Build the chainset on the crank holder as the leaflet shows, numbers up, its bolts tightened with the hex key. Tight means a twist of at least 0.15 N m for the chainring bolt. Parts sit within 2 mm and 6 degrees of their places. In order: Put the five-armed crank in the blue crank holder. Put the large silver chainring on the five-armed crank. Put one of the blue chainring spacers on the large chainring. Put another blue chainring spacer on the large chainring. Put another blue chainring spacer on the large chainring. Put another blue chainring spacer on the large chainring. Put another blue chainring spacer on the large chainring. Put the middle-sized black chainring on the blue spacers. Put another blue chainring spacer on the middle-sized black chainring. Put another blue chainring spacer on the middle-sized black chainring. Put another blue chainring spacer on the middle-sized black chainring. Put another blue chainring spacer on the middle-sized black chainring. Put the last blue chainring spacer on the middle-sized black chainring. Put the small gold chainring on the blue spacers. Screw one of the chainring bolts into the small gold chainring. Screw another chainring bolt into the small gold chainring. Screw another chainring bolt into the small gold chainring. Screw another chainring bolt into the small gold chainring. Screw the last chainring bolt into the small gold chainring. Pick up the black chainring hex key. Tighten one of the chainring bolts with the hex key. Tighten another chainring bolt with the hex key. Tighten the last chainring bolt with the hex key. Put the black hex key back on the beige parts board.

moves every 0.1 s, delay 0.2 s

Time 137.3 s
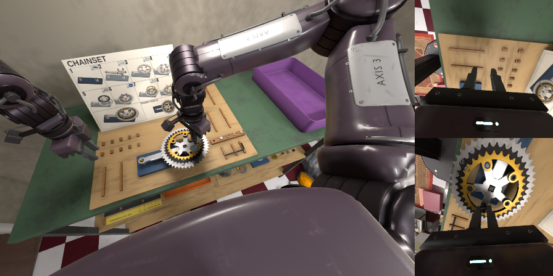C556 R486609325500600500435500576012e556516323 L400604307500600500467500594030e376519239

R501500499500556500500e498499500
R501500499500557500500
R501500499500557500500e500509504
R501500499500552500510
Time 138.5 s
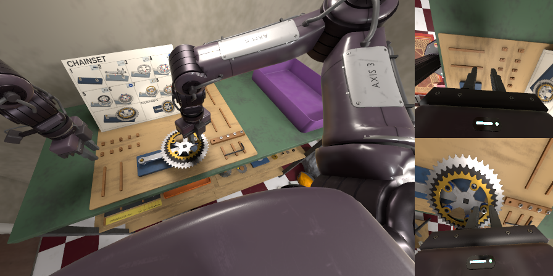C556 R486609325500600500578500563022e557518324 L400604307500600500467500594030e376519239

R501499499500445500500e497490496
R501500499499444500500
R501499500500444500500e495488495
R501499500500444501500
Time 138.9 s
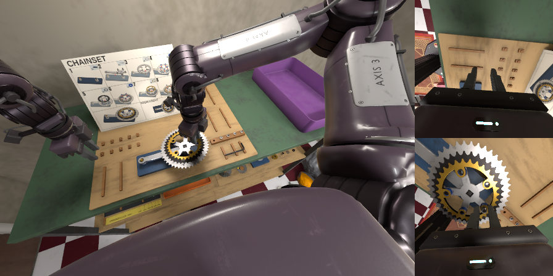C556 R486609325500600500530500595019e556515322 L400604307500600500467500594030e376519239

R501499499500443500500
R501500499500443500500e494489494
R501500499500444500500
R501499499500444500500
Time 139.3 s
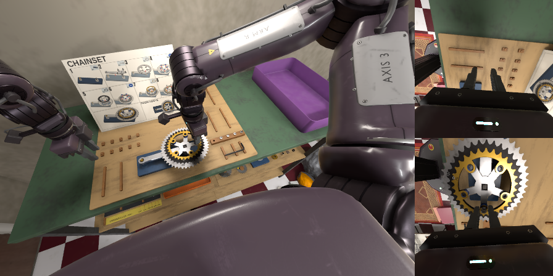C556 R486609325501600500446501584019e554510320 L400604307500600500467500595030e376519239

R501499499500444500500e495488493
R501499500500444501500
R501499500500444501500
R501500499500444500500e493488492
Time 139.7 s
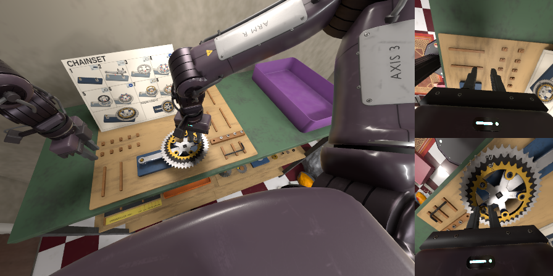C556 R486609325501600500401501513019e552505317 L400604307500600500467500595030e376519239

R502500499500444500500e495493496
R501499499500443500500
R501499500500443500500e499502501
R501499500500444500500
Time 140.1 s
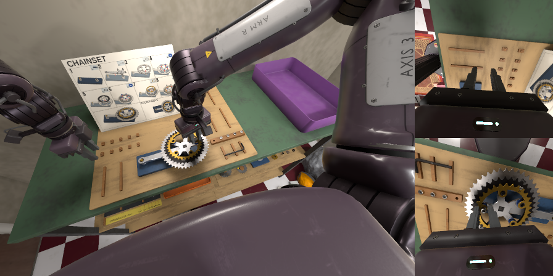C556 R486609325500600500426501433019e551500314 L400604307500600500467500595030e376519239

R501500499500444501500e500502502
R501499499500444500500
R502499499500444500500e500503502
R501499499500444500500
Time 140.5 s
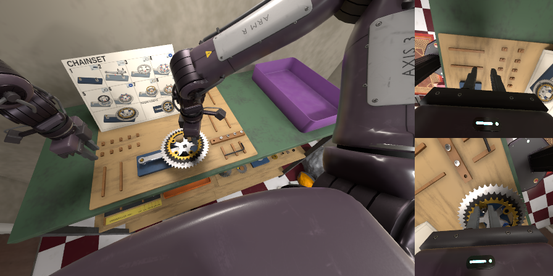C556 R486609325500600500504500400019e551500314 L400604307500600500467500595030e376519239

R501500500499444500500e499503502
R501500500500444500500
R501500499500443500500
R501499499500447500490
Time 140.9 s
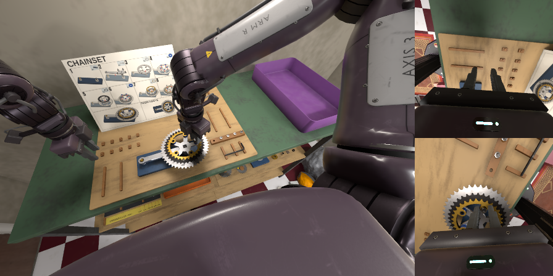C556 R486609325500600500579500439019e550500314 L400604307500600500467500595030e376519239

R501499499500468500500
R501499499500490500500
hold
hold
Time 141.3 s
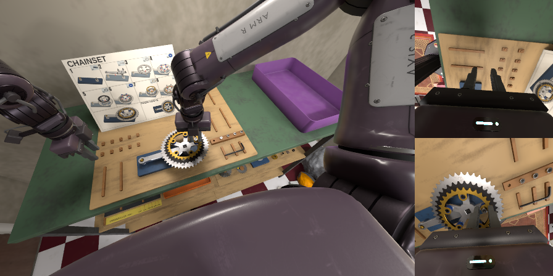C556 R486609325500600500600500506019e549497311 L400604307500600500467500594030e376519239

hold
hold
hold
R501500499500524501500
R501500499500548501500
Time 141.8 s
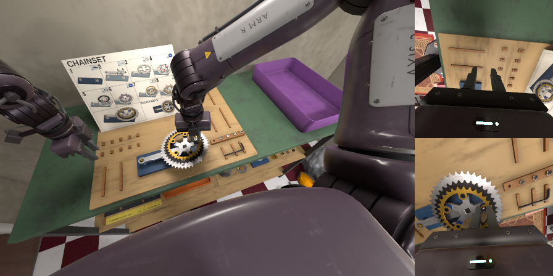C556 R486609325500600500600500507012e548497311 L400604307500600500467500594030e376519239

R501500499500555500500
R501500499500556500500
R501500499500557500500
R501500499500557500500
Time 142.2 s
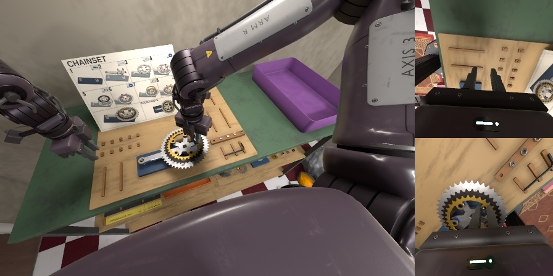C556 R486609325500600500587500451012e551501314 L400604307500600500467500595030e376519239

R501500499500556501500e504511507
R501500499500556501500
R501500499500556500500
R501500499500556500500
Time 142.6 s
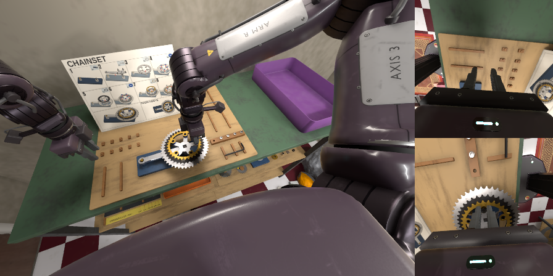C556 R486609325500600500518500402012e553506318 L400604307500600500467500594030e376519239

R501500499500557500500e501511506
R501500499500557500500
R501500499500556500500
R501500499500556500500e500509504
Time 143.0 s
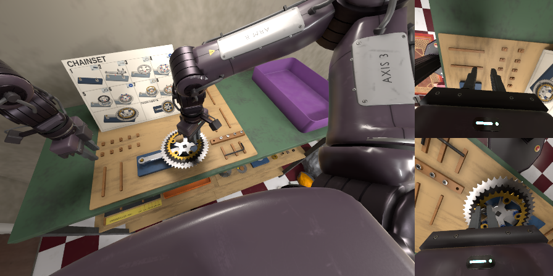C556 R486609325500600500436500423012e555511321 L400604307500600500467500595030e376519239

R501500499500556500500e498505502
R501500499500556500500e498501500
R501500499500556500500
R501500499500557500500e497501501
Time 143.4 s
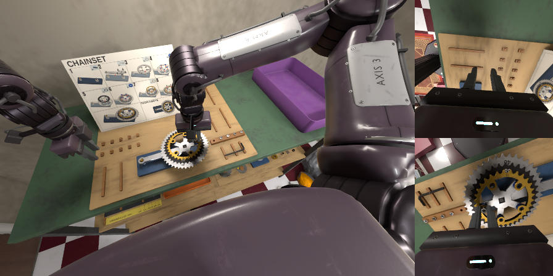C556 R486609325500600500401500510012e556515322 L400604307500600500467500594030e376519239

R501500499500557500500e497498500
R501500499500556500500
R501500499500556500500e498500500
R501500499500556500500e497498499
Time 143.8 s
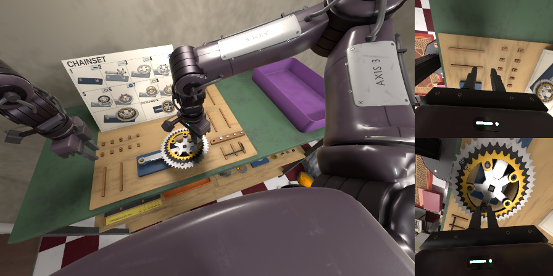C556 R486609325500600500435500576012e556515322 L400604307500600500467500595030e376519239

R501500499500556500500e498500500
R501500499500557500500e498500500
R501500499500557500500
R501500499500552500510e501509504
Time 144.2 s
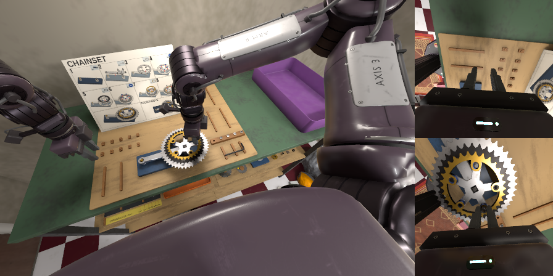C556 R486609325500600500527500596012e556515322 L400604307500600500467500594030e376519239

R501500499500532500506
hold
hold
R501500499500500501500
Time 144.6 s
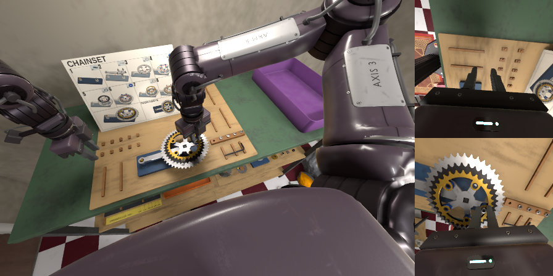C556 R486609325500600500578500563012e556517323 L400604307500600500467500595030e376519239

hold
R501499500500496500500
R501499499500476500500e496494498
R501499499500454500500
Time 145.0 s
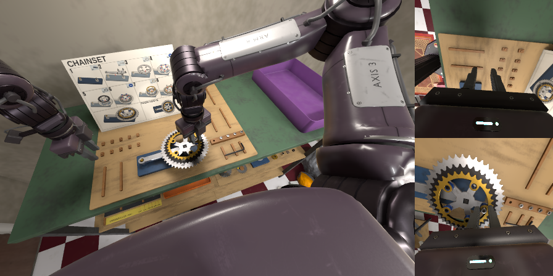C556 R486609325500600500578500563018e557517323 L400604307500600500467500595030e376519239

R501500499500445500500
R501500499500444500500e495489495
R501499499500444500500
R501499499500444500500
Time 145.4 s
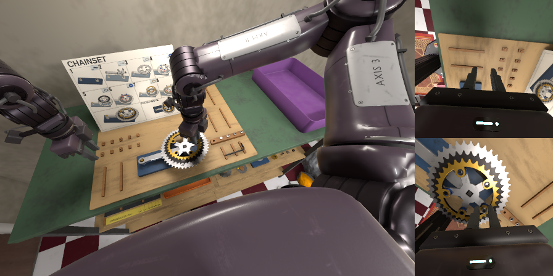C556 R486610325500600500530500595018e556515322 L400604307500600500467500594030e376519239

R501500499500444500500e495488494
R501499500500443500500
R501499500500443500500
R501500499500444501500e495489494
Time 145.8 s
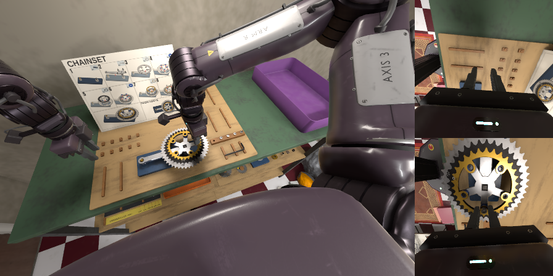C556 R486609325501600500447501585018e554509319 L400604307500600500467500594030e376519239

R501499499500444501500
R501499500500444500500
R501500499500444500500e493489492
R501499499500444500500e496493495
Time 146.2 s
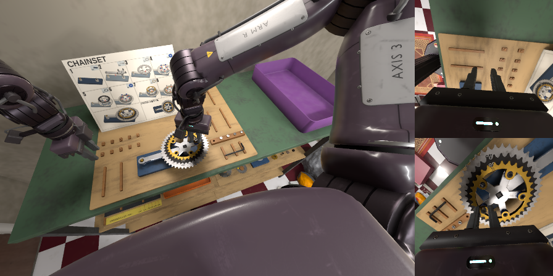C556 R486610325500600500400500502018e551503316 L400604307500600500467500594030e376519239

R501499499500444500500
R502500500500444501500e500501501
R502500500500443501500e501502501
R501499499500443500500e500502501
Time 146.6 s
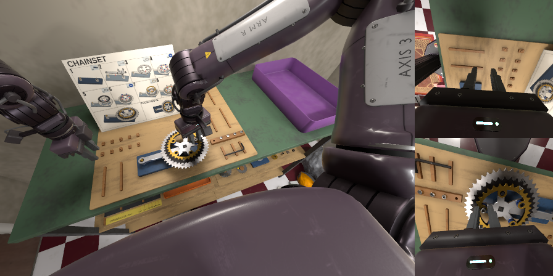C556 R486609325501600500426501433018e550500314 L400604307500600500467500595030e376519239

R501499499500444500500e498501501
R501499499500444500500e499502502
R501499499500444500500
R501500499500444500500e499502501
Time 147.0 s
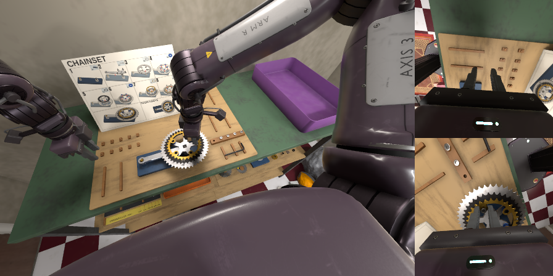C556 R486609325500600500504500400018e550500314 L400604307500600500467500595030e376519239

R501500499500443500500
R501500500500444500500
R501499500500444500500
R501499499500447500491
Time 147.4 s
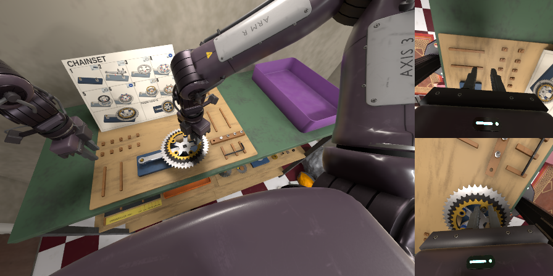C556 R486609325500600500579500439018e550500314 L400604307500600500467500594030e376519239

R501499499500468500500
R502499499500490500500
hold
hold
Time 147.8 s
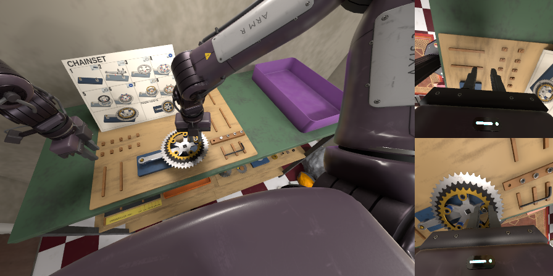C556 R486609325500600500600500506018e548496310 L400604307500600500467500594030e376519239

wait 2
R501500500500500500497
R501500500500500500497
R501500500500500500497
R501500500500500500497
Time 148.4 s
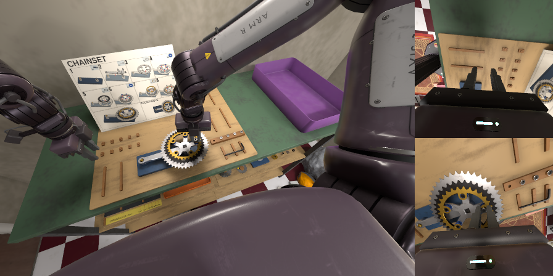C556 R486609325500600500600500507012e548496310 L400604307500600500467500595030e376519239

R501500499500504500497
R501500499500524500497
R501500499500546500497
R501500499500555501497
R501500500500556501497
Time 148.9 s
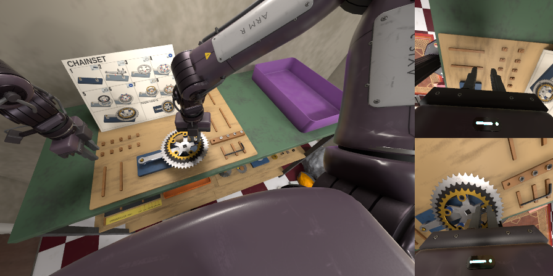C556 R486609325500600500600500491012e548497311 L400604308500600500467500594030e376519239

R501500499500556500505
R501500499500556500500
R501500499500556500500e503511507
R501500499500557500500
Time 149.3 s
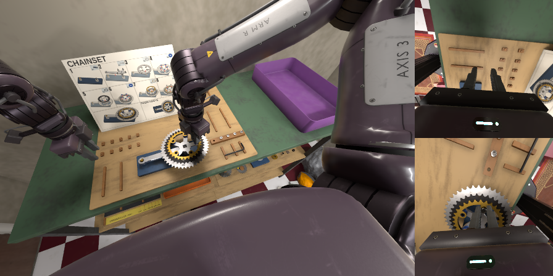C556 R486609325500600500549500413012e553505317 L400604307500600500467500594030e376519239

R501500499500557500500
R501500499500556500500
R501500499500556500500e501510506
R501500499500556500500
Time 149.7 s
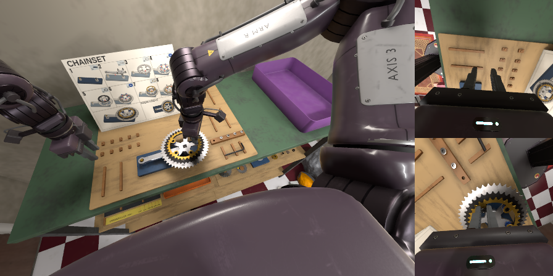C556 R486609325500600500474500403012e554508319 L400604307500600500467500594030e376519239

R501500499500556500500
R501500499500556500500e501511505
R501500499500556500500
R501500499500556500500e499504502
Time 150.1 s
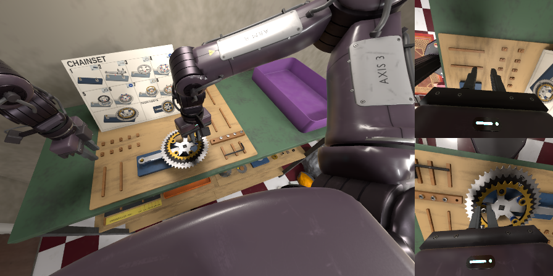C556 R486609325500600500410500457012e555513322 L400604307500600500467500594030e376519239

R501500498500556500500e498499500
R501500498500557500500
R501500499500557500500e499502501
R501500499500556500500e497497499
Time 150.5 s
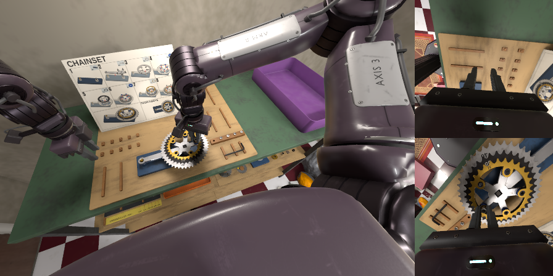C556 R486609325500600500414500551012e556516323 L400604307500600500467500594030e376519239

R501500499500556500500
R500500499500556500500e497499500
R500500499500556500500
R500500499500556500500e498500500
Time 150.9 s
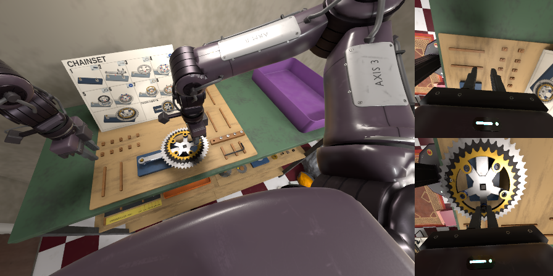C556 R486610325500600500474500596012e556516323 L400604307500600500467500594030e376519239

R500500500500557500500e499498499
R500500500500553500510
R501500500500532500507
R501500500500511501500
